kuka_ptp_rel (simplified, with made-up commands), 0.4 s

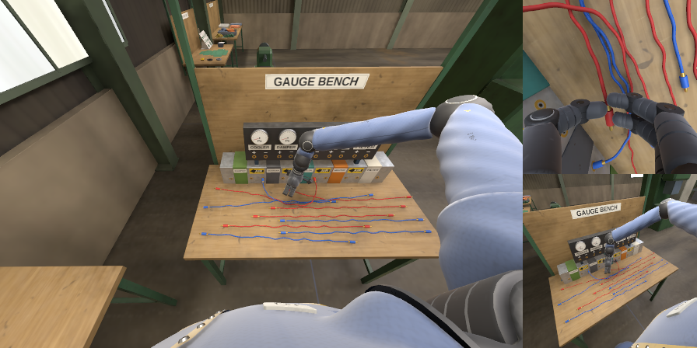R joints 87 45 -117 104 -56 -10 3, 716 -265 77, 7 8 -99, -80 60 0, 3, tips 0 -15 159, 15 5 160, -15 15 160. Torso joints 918. Base. Camera 137 -19 883, 67 -9 -74, -14 -99 0

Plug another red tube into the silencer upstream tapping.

PTP_REL {A1 -0.87, A2 2.95, A3 2.89, A4 4.49, A5 -0.07, A6 -5.80, A7 22.18}
GRIP(0.0)
SET_thumb({thumb_x 0.0, thumb_y 4.2, thumb_z -1.9})
SET_index({index_x 0.0, index_y -3.7, index_z -1.8})
SET_middle({middle_x 0.0, middle_y -3.2, middle_z -2.0})
